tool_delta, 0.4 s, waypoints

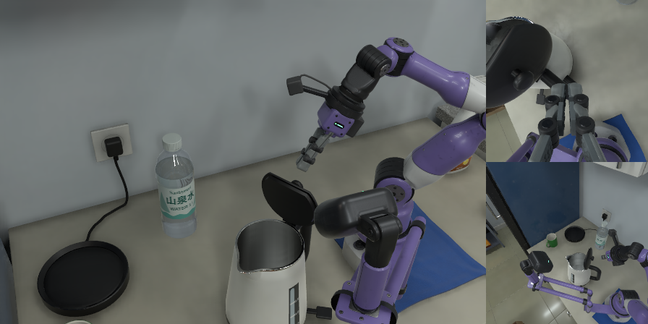R 113 555 713, -47 87 -14, -3 14 99, 2. Camera 846, 1 62 79, 100 -1 0

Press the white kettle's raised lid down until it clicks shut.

R498489497502496497503
